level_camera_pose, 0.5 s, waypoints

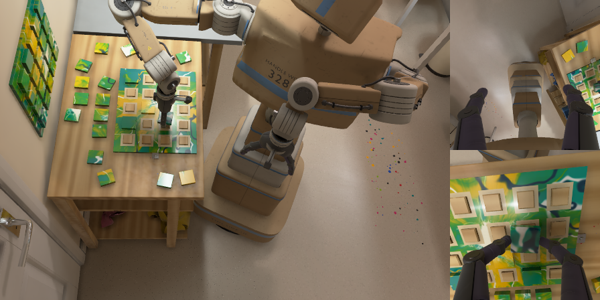R -43 1270 747, -1 100 0, -8 0 -100, 45, tips 0 -31 146, 0 30 146. L 264 1033 481, 0 100 0, -92 0 38, 126, tips 0 75 146, 0 -74 147. Base. Camera 1328, 12 89 44, 99 -14 0
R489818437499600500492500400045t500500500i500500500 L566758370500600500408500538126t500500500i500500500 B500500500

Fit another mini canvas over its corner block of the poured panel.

R507819420500600500504500400030t500512497i500483496 B499500500
